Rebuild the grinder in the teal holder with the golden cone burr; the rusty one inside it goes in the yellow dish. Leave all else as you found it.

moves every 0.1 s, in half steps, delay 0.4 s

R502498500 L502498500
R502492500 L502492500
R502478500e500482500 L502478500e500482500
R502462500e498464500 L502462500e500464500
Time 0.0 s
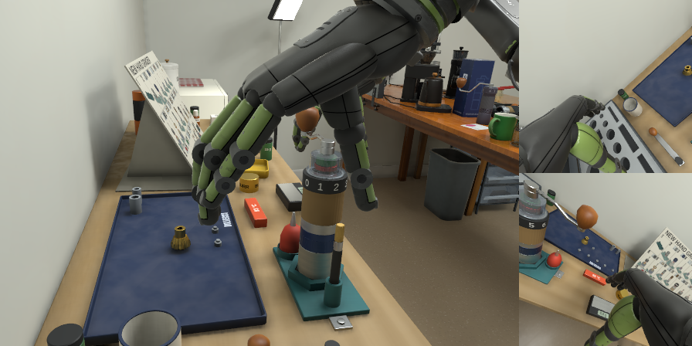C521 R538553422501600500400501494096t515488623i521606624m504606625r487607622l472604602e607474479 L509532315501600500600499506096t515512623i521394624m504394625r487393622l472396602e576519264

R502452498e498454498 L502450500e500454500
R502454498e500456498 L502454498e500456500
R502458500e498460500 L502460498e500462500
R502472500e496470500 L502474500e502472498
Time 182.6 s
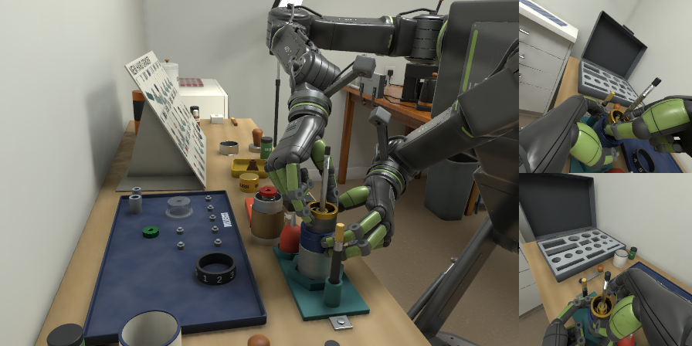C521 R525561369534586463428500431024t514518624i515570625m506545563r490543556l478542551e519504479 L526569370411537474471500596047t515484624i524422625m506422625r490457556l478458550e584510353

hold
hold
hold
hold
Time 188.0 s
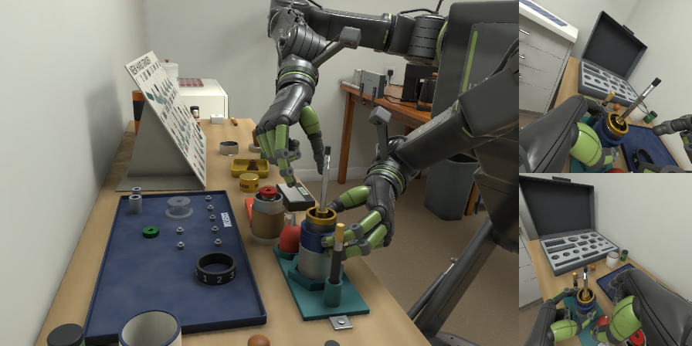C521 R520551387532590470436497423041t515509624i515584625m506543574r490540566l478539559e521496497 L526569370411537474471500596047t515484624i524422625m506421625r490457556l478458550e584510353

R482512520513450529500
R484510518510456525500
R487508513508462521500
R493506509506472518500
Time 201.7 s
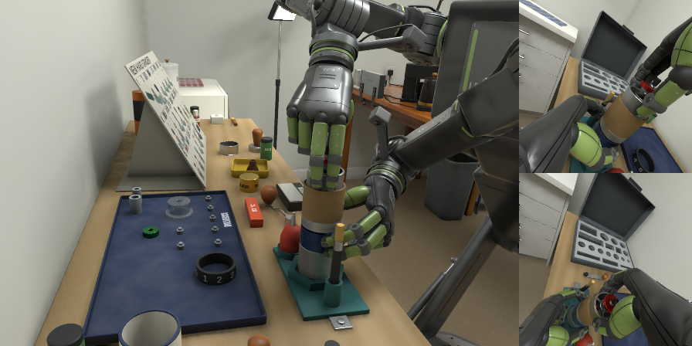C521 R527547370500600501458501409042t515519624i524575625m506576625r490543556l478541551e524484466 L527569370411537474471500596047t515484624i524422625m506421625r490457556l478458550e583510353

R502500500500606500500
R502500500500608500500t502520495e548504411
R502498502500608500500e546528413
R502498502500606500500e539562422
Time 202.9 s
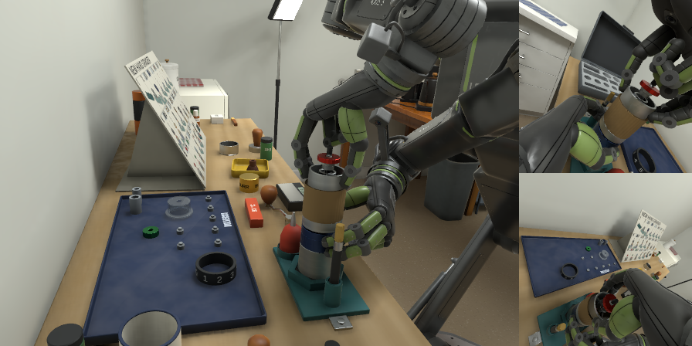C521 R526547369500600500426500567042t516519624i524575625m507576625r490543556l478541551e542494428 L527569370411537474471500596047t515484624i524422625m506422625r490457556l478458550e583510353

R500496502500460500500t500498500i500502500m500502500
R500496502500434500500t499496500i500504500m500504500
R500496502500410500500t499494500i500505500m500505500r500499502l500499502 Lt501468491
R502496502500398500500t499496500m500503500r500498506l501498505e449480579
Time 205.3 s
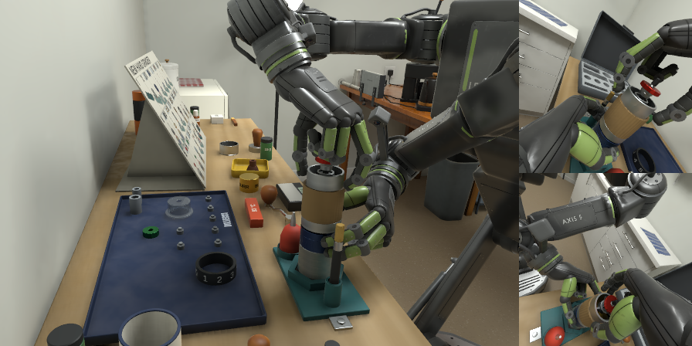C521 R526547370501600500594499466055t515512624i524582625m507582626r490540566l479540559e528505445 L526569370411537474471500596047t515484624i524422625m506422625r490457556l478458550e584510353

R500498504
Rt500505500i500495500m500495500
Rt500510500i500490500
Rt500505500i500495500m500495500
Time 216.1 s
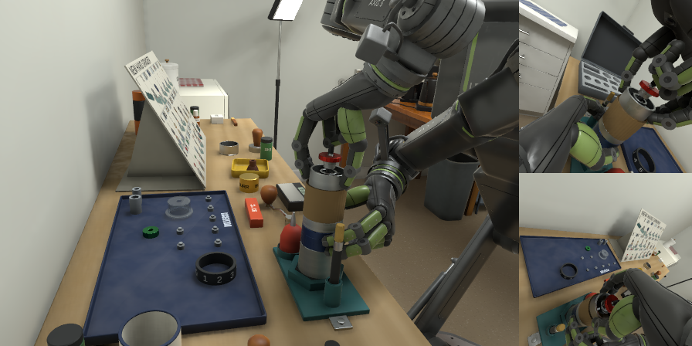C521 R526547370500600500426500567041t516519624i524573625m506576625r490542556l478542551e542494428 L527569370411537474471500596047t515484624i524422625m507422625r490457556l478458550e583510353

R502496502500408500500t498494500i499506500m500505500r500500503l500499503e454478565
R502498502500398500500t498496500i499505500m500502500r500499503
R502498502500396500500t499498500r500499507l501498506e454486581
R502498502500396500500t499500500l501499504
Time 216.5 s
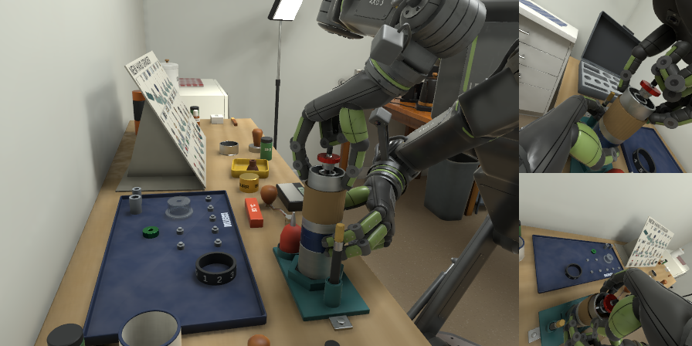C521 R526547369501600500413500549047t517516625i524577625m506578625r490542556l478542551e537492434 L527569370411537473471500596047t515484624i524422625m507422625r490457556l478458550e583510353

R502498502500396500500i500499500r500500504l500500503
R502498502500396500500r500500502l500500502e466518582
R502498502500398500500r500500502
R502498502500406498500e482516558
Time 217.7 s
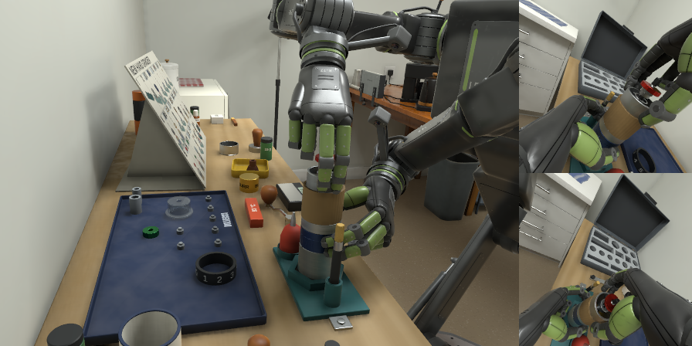C521 R526547370500600501506501400055t515512625i523581625m506581625r490540566l479539559e520499469 L526570370411537473471500596047t515484624i524422625m507422625r490457556l478458550e584510353

R504498500500402500500
R504498500500408500500
R502498502500418500500
R502496502500450502500
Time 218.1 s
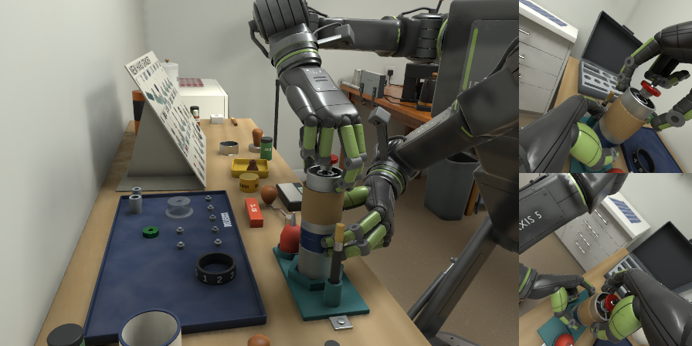C521 R526547370500600500566500424055t515512625i523581625m506581625r490540566l479539559e523505456 L526570370411537473471500596047t515484624i524422625m507422625r490457556l478458550e583510353

R502498502502482502500
hold
R502498504
hold
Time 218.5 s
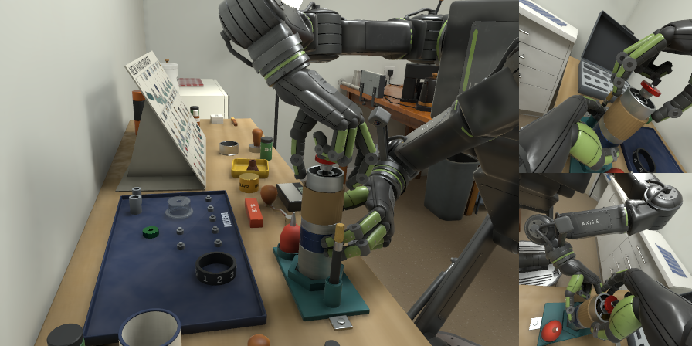C521 R526547370502600499597498478055t515512625i523581625m506581625r490540566l479539559e533505437 L526570370411537474471500596047t515484624i524422625m507422625r490457556l478458550e583510353

hold
Rt500506500i500494500m500494500
Rt500512500i500488500m500488500
R502498502t500512500
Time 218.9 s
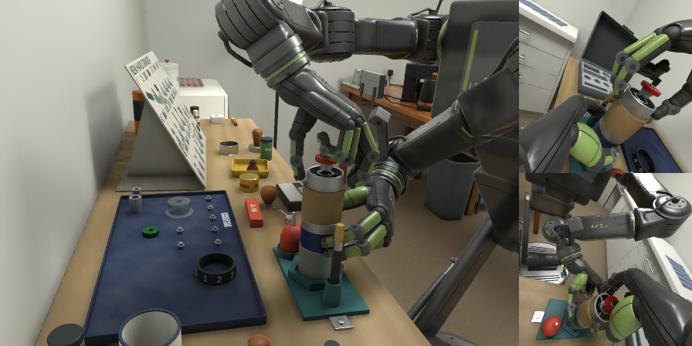C521 R526547370501600500598499481055t515512625i523581625m506581625r490540566l479539559e534505436 L526570370411537473471500596047t515484624i524422625m507422625r490457556l478458550e583510353

Rt501508499i500499500m500498499
Rt502522495i499494498m500492496r500500497l500500498
Rt503535489i498487496m499485494
R504498502500506500500t503534489i498485496m499483494r500500497l501500497
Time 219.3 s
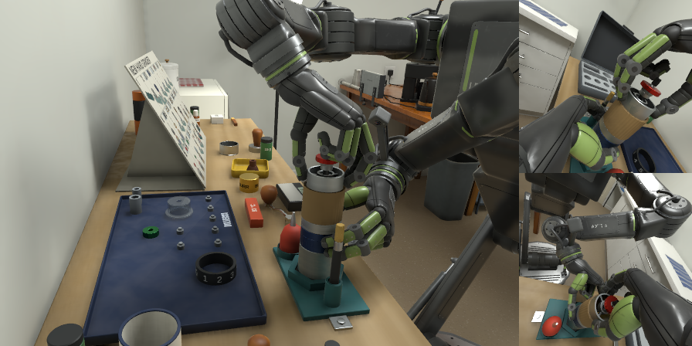C521 R526547370501600500598499481043t515516625i524573626m506575626r490540566l479539559e534504436 L526570370411537474471500596047t515484624i524422625m507422625r490457556l478458550e583510353

R504498502498534502500t503536488i498481495m500479493r500500497e466502545
R504500502498564502500l501501498
R502500504498584500500r500500497l500500498
R502500502498596500500t503537487l500500498e458498601
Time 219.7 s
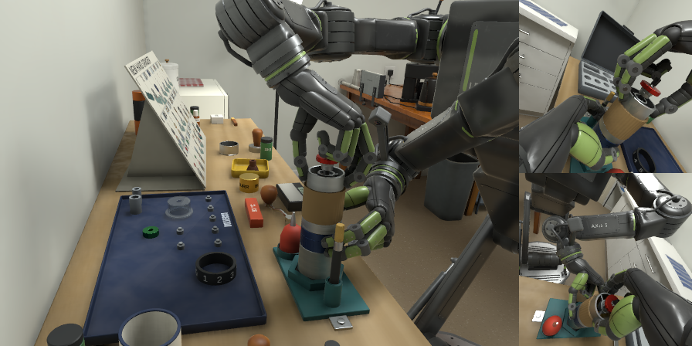C521 R526547370500600501597500476041t516519624i523574625m505576625r490540563l479539556e534505437 L527569370411537474471500596047t515484624i524422625m507422625r490457556l478458550e583510353

R502500500498600500500r500501497l500500498
R502498500498594500500e481462572
R502498500500586500500r500501498l500501498
R502498500500582500500e501440528
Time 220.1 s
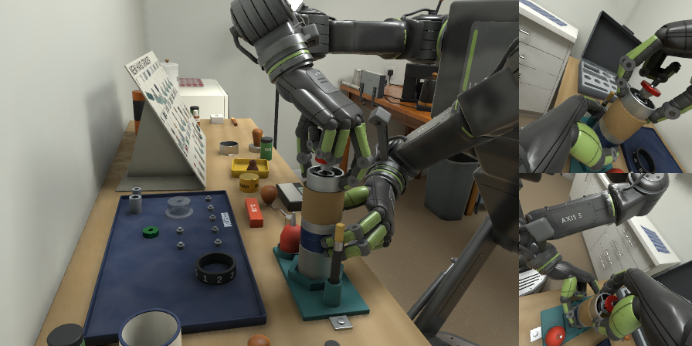C521 R526547370500600500564500423041t515519624i523573625m507575625r490540559l479540554e523505457 L526570370411537474471500596047t515484624i524422625m507422625r490457556l478458550e583510353

R500498500500580500500
R500498500500578500500r499501499l500501499
R500498500500580502500e510466483
R500498500500584502500e505502471
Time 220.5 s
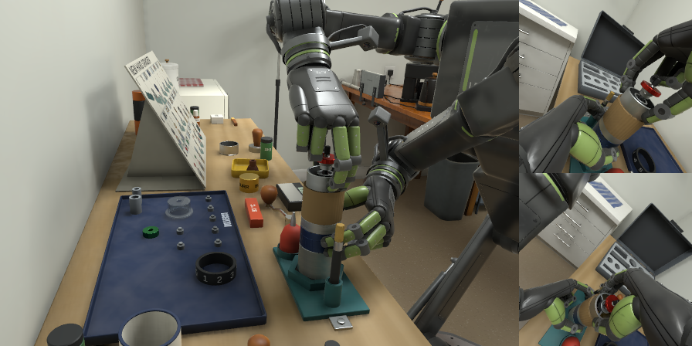C521 R527547370501600500513500401041t515519624i523573625m507576625r490541557l479541552e521495469 L526569370411537474471500596047t515484624i524422625m507422625r490457556l478458550e583510353

R498498500500588502500e506518457
R498498500502598502500
R498498500502602502500
R500498500502580502500
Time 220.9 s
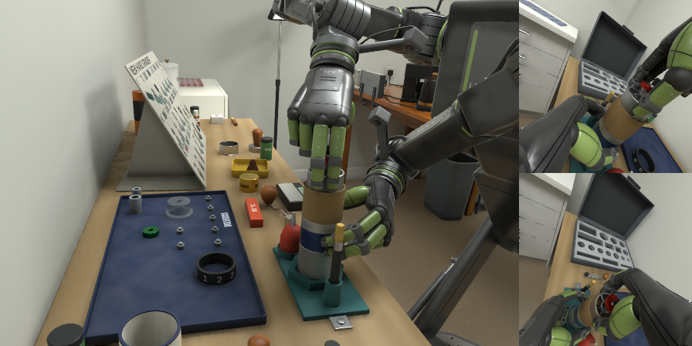C521 R527547370501600499456500410041t515519624i524573625m507576625r490542556l478542551e522489467 L526569370411537474471500596047t515484624i524422625m507422625r490457556l478458550e583510353

R500496502502552502500
R500496504502536502500
R500498504502532502500
R500498502502534500500e515496470
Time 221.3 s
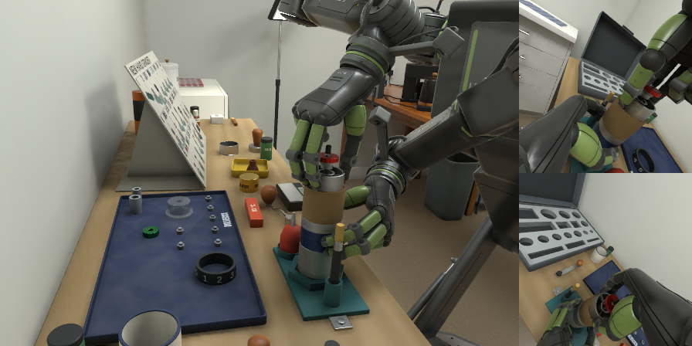C521 R527548369501600499410500456041t515519624i524573625m507576625r490542556l478542551e526489454 L527569370411537474471500596047t515485624i524422625m507422625r490457556l478458550e583510353

R500498502502532500500
R500498502502524500500
R500498504502518500500
R500498504502514500500t508537488i498483496m498478493r500501499
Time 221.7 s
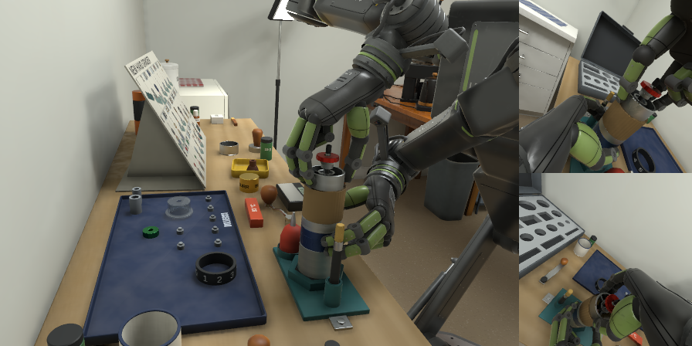C521 R527548369501600499401500483040t513519624i524572625m507576625r490542556l478542551e529488448 L527569370411537474472500596047t514485624i524422625m507422625r490457556l478458550e583510353

R500498504502512500500
R500498504502512500500
R500498504502512500500
R500498504502514500500
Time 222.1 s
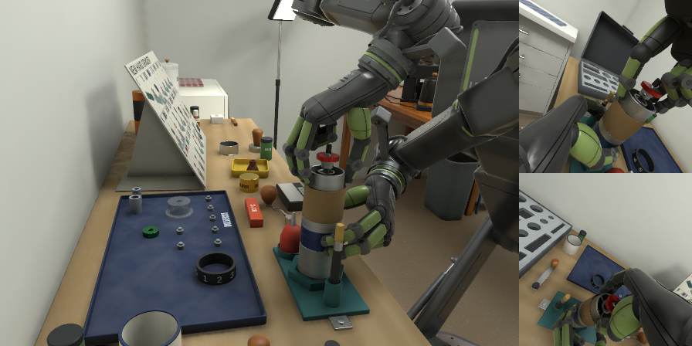C521 R526548369500600499400500494040t512519624i524572625m507576625r490542556l478542551e531488445 L527569370411537474472500596047t514485624i524422625m507422625r490457556l478458550e583510353

R500498504502514500500t509537488
R502498504502512500500
R502498504502512500500
R500498504502514500500
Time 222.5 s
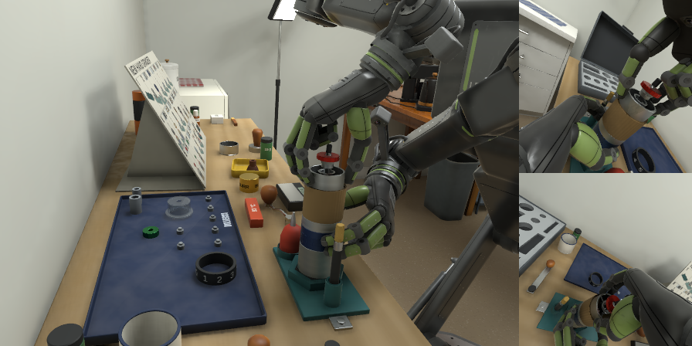C521 R526547369500600499400500501040t513519624i525571625m507576625r490543556l478542551e532489443 L527569370411537474472500596047t514485624i524423625m507422625r490457556l478458550e583510353

R500498504502514500500
R502498504502512500500
R500498504502512500500
R500498504502514500500
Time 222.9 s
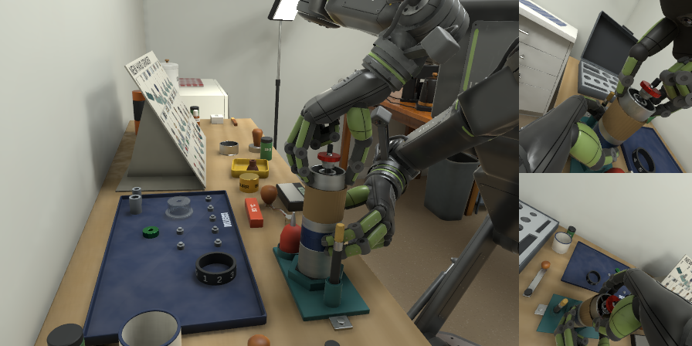C521 R526547369500600499400500509039t515519624i525571625m507576625r490543556l478542551e533489441 L527569370411537474472500596047t514485624i524422625m507422625r490457556l478458550e583510353

R500498504502514500500
R502498504502514500500
R503498506502512500500
R501498506502512500500t509537487
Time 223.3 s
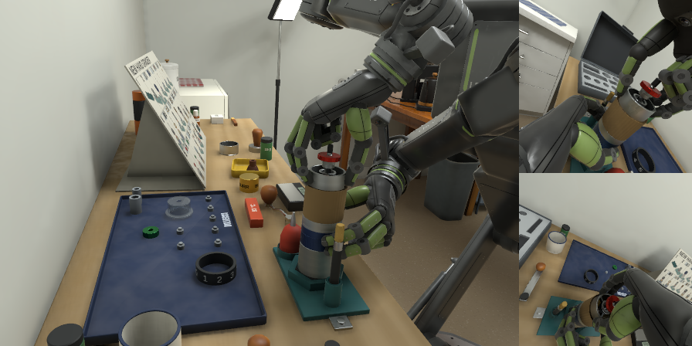C521 R526547369500600499402500518039t514519624i525571625m507576625r490543556l478542551e534490439 L527569370411537474472500596047t514485624i524423625m507422625r490457556l478458550e583510353

R500498502500498500500 L500498502500500500500t504467492i499514498m498515497
hold
hold
hold
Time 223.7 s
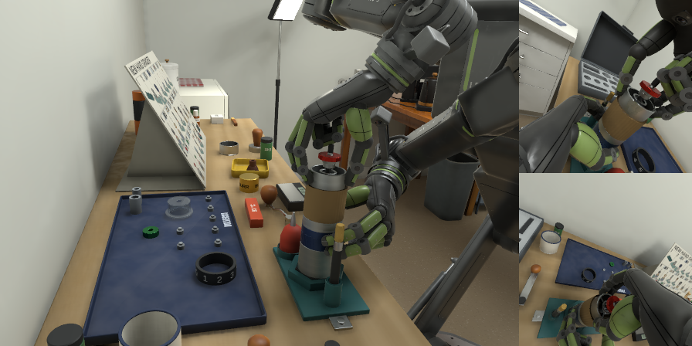C521 R526547369500600499403500524039t514519624i525570625m507576625r490543556l478542551e535490438 L527569370411537474472500596047t514485624i524423625m507422625r490457556l478458550e583510353

hold
R500498504502498500500t505520496i498492498m499488497
R501496506504490500500t501500500i500499500m500499500
R501490506504460502500t500498500i500502500m500502500
R500480504502428500500t499497500i500504500m500504500
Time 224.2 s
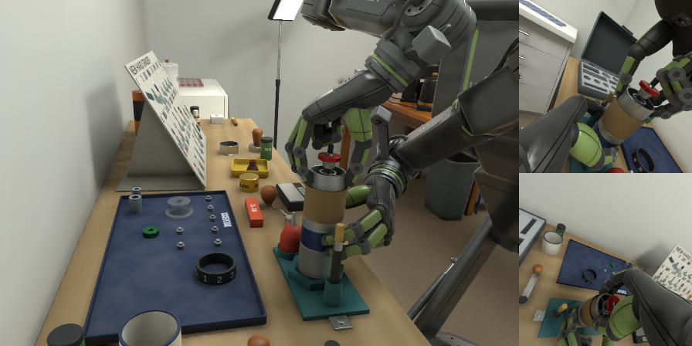C521 R526547369500600499402500520039t515519624i525571625m506576625r490543556l478542551e534490439 L527569370411537474472500596047t514484624i524422625m506421626r490457556l478458550e583510353

R500470504502408500500t498495500i500506500m500506500r500499502l500499501e463480576
R500464504502402500500t499497500i499505500m500504500r501497503l501497503e466484582 L502498502
R502462504500400500500t500499500m500499500r500498506l501498505e468496584 Lt504469492i498517497m500517496
R502464502500402500500t500502500i499501500m500497500r500499504e473510573
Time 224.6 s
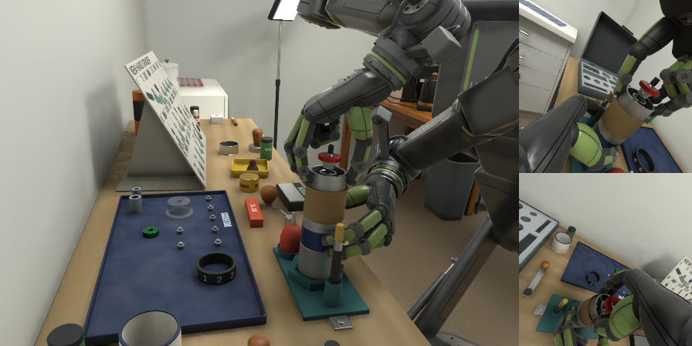C521 R526545369501600500402501482047t515516625i525575625m506579626r490543556l478542551e531489445 L526569370411537474472500596047t515484624i524421626m505421626r490457556l478458550e583510353

R502468502500404500500i499499500l500500502e478518560
R500476502500408500500r500500502l500500503e482528546
R500482502500410500500e487534529
R502488502500412500500r500500502l500500503
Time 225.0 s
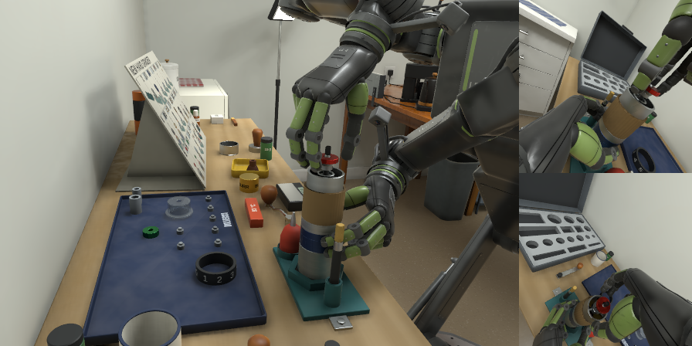C521 R527539370501600501432501427051t515514625i524579625m506580626r490540561l479539555e524487462 L526569370411537474472500596047t515483624i524421626m506421626r490457556l478458550e583510353

R502490500500432500500r500500502
R502496500500466500500r500500502l501500501
Rr500500502
hold
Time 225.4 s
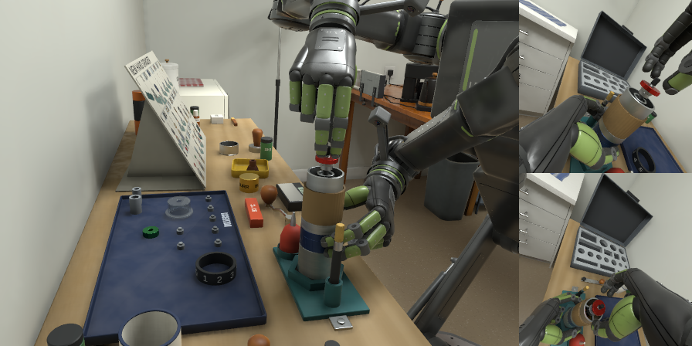C521 R527535370500600501493501400049t515515625i523578625m506579626r490540563l478539558e521494469 L526569370411537474472500596047t515483624i524421626m506421626r490457556l478458550e583510353

hold
Rt500512500i500488500m500487500
hold
Rt500512500i500488500m500487500
Rt500511500i500495500
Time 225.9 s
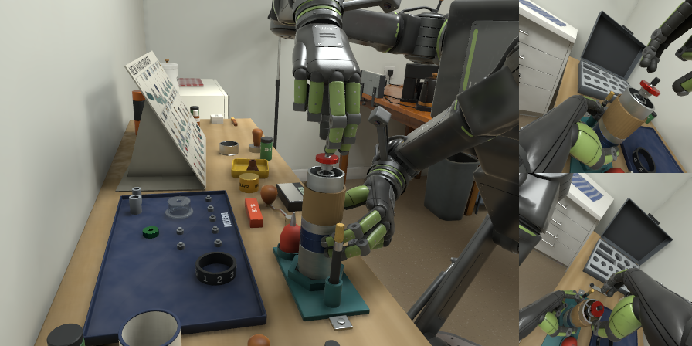C521 R526535370501600500508500400049t515515625i523578625m506579626r490540566l479539559e521496468 L527569370411537474472500596047t515483624i524421626m506421626r490457556l478458550e583510353

Rt500505500i500495500m500494500
Rt500505499i500495500m500496499
Rt501509497i500495499m500494498r500500499
Rt500501500i500499500m500499500r500500501
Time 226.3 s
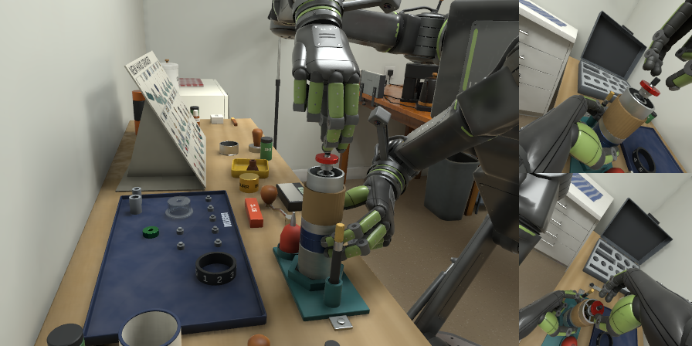C521 R526535370501600500507500400022t515528625i523565625m506564626r490540566l479539559e521496468 L526569370411537474472500596047t515483624i524421626m506421626r490457556l478458550e583510353

Rt501508497i499496498m500496498r500500499l500500499
Rt501515494i499492497m499493496r500500497l500500497
Rt499497501i500501501m500502501r500500501l500500501
Ri501504502r500500502
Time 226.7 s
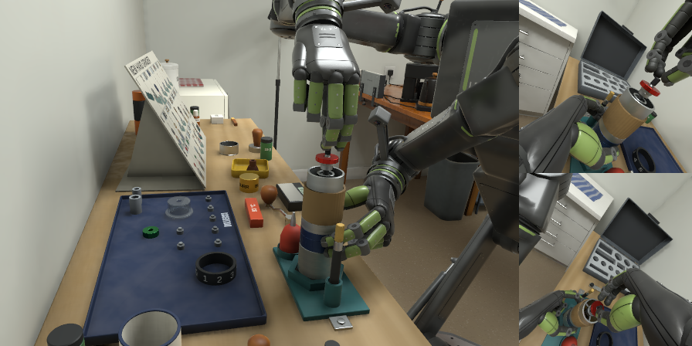C521 R526535370500600500507500400007t516537623i523559625m506558625r490540566l479539559e521496468 L526569370411537474472500596047t515483624i524421626m506421626r490457556l478458550e583510353

Rr500500502l500500502
Rt500496501
R502500502
R502504504
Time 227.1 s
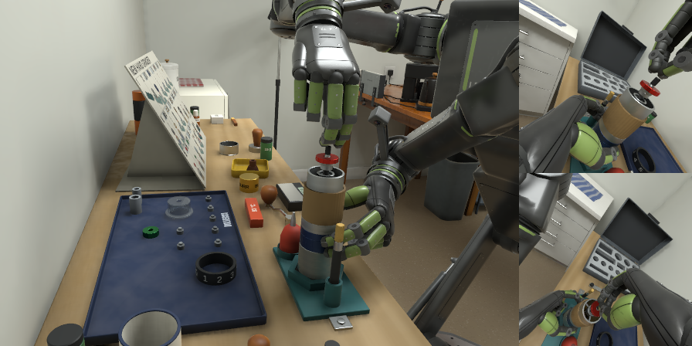C521 R526535370500600500507500400001t515541622i523557625m506557624r490540565l479539559e521496468 L526569370411537474472500596047t515483624i524421626m506421626r490457556l478458550e583510353

R502508504
R502508502
R502508502 Lt502469492m500517495
R502510502
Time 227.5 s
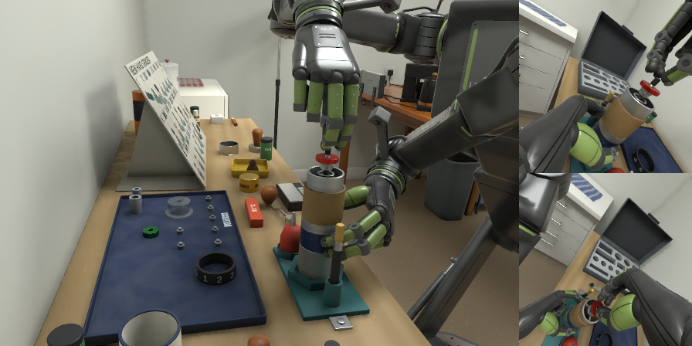C521 R526535370500600500507500400010t515534624i524559625m506559626r490540566l479539560e521496468 L526569370411537474472500596047t515483624i524421626m506421626r490457556l478458550e583510353

R504510500
R504510500
R502516502
R502520502
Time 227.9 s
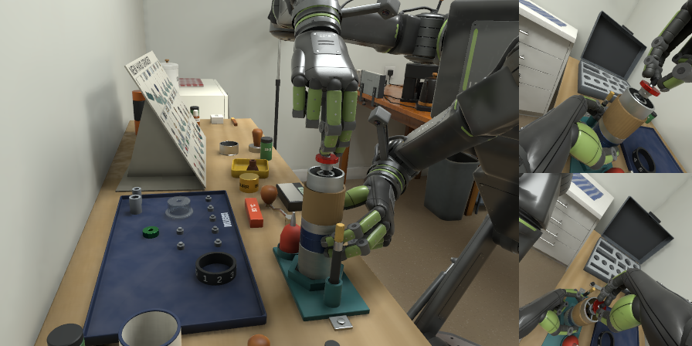C521 R526537370501600500507500400010t515534624i524559625m506560626r490540566l479539560e520498469 L526569370411537474472500596047t515483624i524421626m506421626r490457556l478458550e583510353

R502522502
R502528504
R502532504i500502501
R502534504m500502501
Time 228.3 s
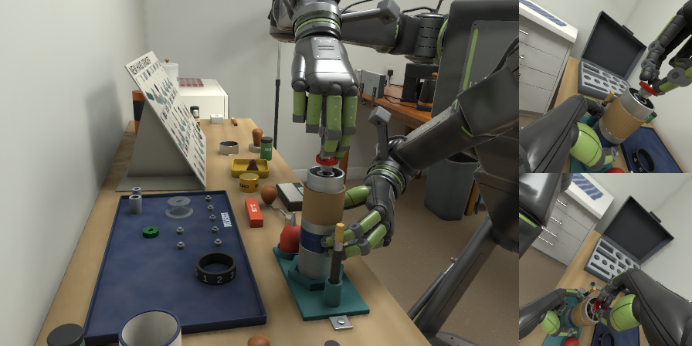C521 R526538370500600499507499400010t515534624i524559625m506559625r490540566l479539560e520498469 L526569370411537474472500596047t515483624i524421626m506421626r490457556l478458550e583510353

R502532504
R502528504
hold
Rt501501501i501503501m501503502
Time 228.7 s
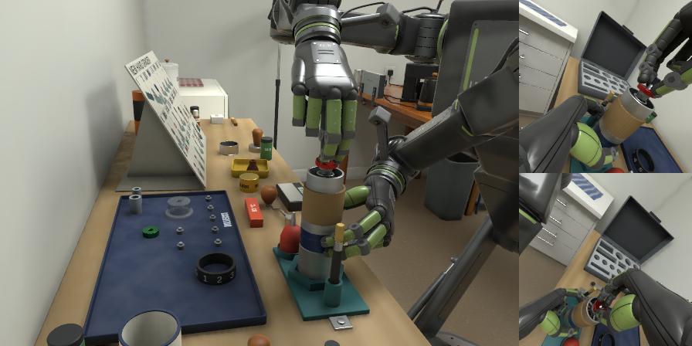C521 R526540370500600499507499400010t515534624i523558625m506558625r490540566l479539560e520500469 L526569370411537474472500596047t515483624i524421626m506421626r490457556l478458550e583510353

hold
R502522504t501487500i501517500m501517502
R502516504t501471499i502533499m501532501
R502498502t501462498i502539498m500541499e502490496
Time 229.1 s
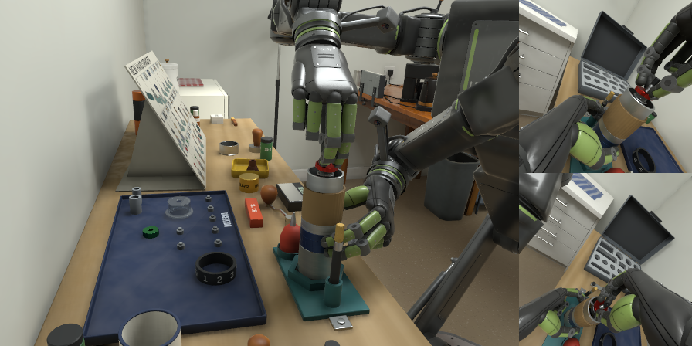C521 R526540370500600498507498400010t515534624i523558625m506558624r490540566l479539560e520500469 L526569370411537474472500596047t515483624i524421626m506421626r490457556l478458550e583510353

R502470500t500480499i499519499m499527499
R496442500t499496500i498501501m499503500
R484432502500502502500t500504500i499494501m500492501
R458444502500504500500t499504500i500495501m500492501
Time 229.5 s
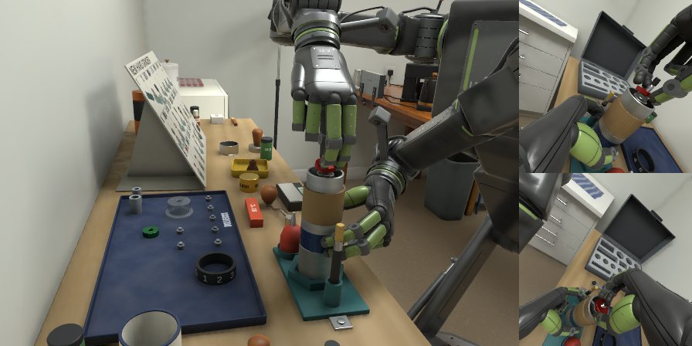C521 R526542370501600500507500400052t516515625i525582625m507581626r490540566l479539560e520499469 L526569370411537474472500596047t515484624i524421626m506421626r490457556l478458550e583510353

R426478501500506500500m500496500
R414516500500508500500
R420550500500506500500
R432568499500506500500e498534484
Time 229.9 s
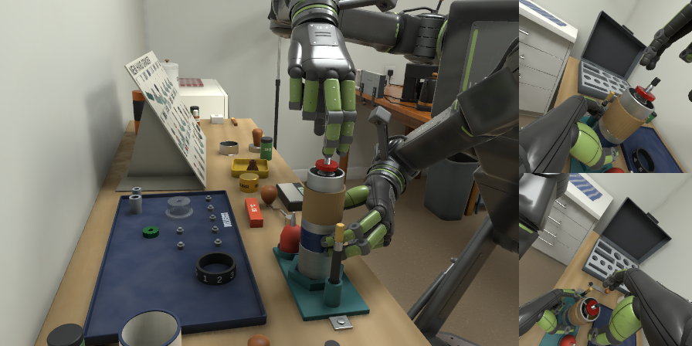C521 R523531370500600500506500400072t516504624i524590625m506591625r490540566l479539560e521494468 L527569370411537474472500596047t515484624i524421626m506421626r490457556l478458550e583510353

R438576500
R442578502500504502500
R444582501500506502500
R454580500
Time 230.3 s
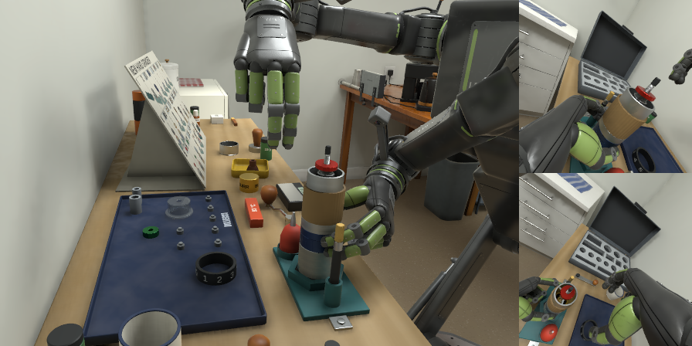C521 R505537370501600500502500400069t515505624i524588626m506589625r490540566l479539560e521500465 L526569370411537474472500596047t515484624i524421626m506421626r490457556l478458550e583510353

R474582501
R490576501
R500562500
R502546502e503520494
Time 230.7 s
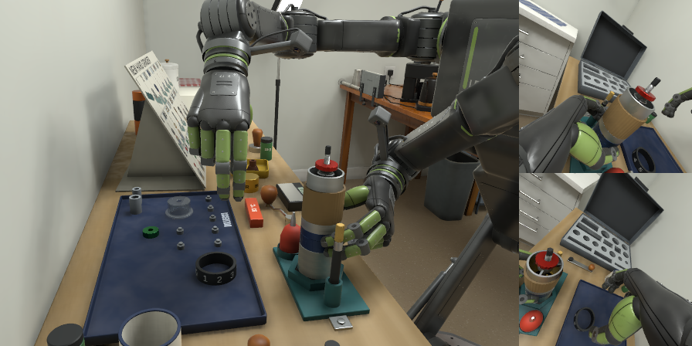C521 R492554370501600501498501400069t515505624i524588626m506589625r490540566l479539560e522510461 L526569370411537474472500596047t515484624i524421626m506421626r490457556l478458550e583509353

R502530502
R502516502
hold
hold
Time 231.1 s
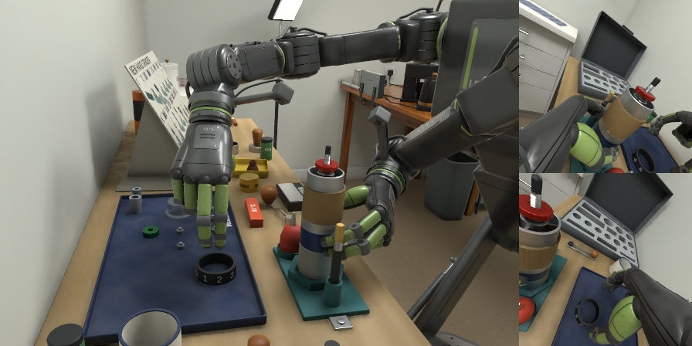C521 R490570370500600501498501400069t515505624i524588626m506589625r490540566l479539560e523517460 L526569370411537474472500596047t515484624i524421626m506421626r490457556l478458550e583510353

hold
hold
hold
hold
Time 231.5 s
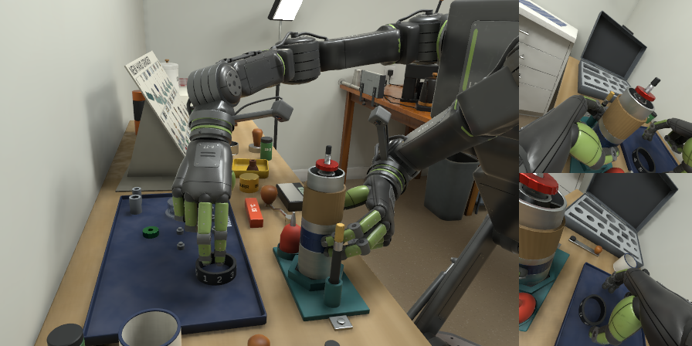C521 R489573370500600501498501400069t515505624i524588626m506589625r490540566l479539560e523518460 L526569370411537474472500596047t515484624i524421626m506421626r490457556l478458550e583510353

hold
R504504500
R504512500
R504524502
R504528502
R504528500
R504524500
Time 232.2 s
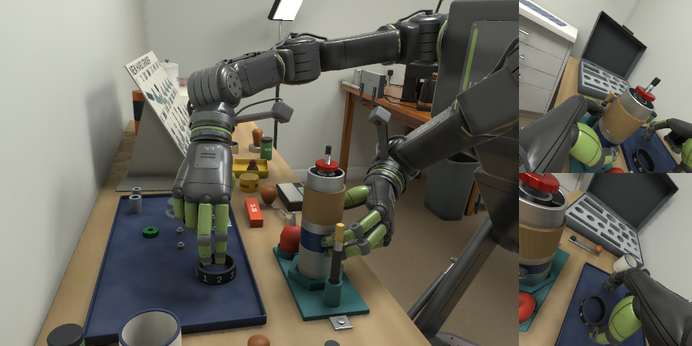C521 R490576370500600501498501400069t515505624i524588626m506589625r490540566l479539560e523519459 L526569370411537474472500596047t515484624i524421626m506421626r490457556l478458550e583510353

R502516502
R502508502
R502502502
hold
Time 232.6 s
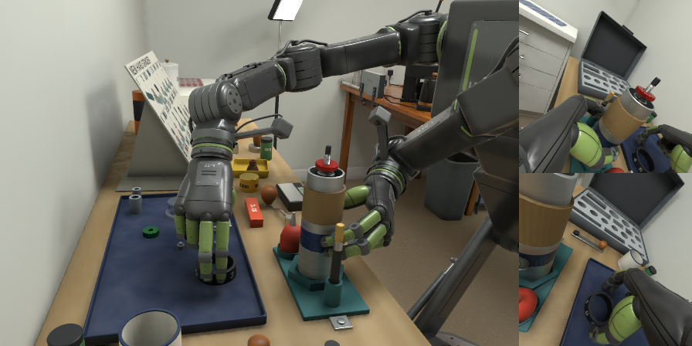C521 R490581370500600501498501400069t515505624i524588626m506589625r490540566l479539560e524522459 L526569370411537474472500596047t515484624i524421626m506421626r490457556l478458550e583510353

hold
hold
Rt500511500i500489500m500489500
Rt500505500i500499500m500498500r500500499l500500499
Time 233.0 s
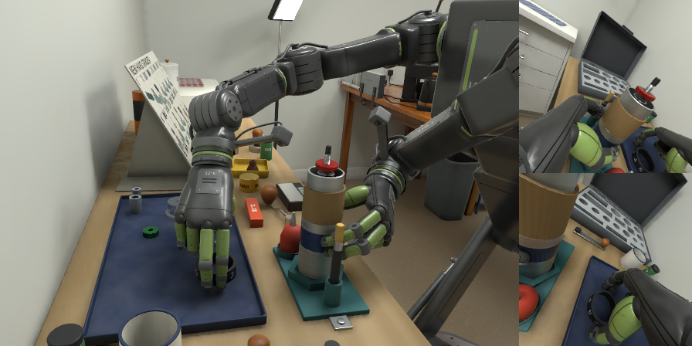C521 R490583370500600501498501400069t515505624i524588626m506589625r490540566l479539560e525523459 L526569370411537474472500596047t515484624i524421626m506421626r490457556l478458550e583510353

Rt500504500i500498500m500497500r500500499
Ri500500499m500499500
Rt501506500i500495500m500495500
Rt501511499i499493499m500493499r500500497l501500498
Rt501514499i499493500m500493499
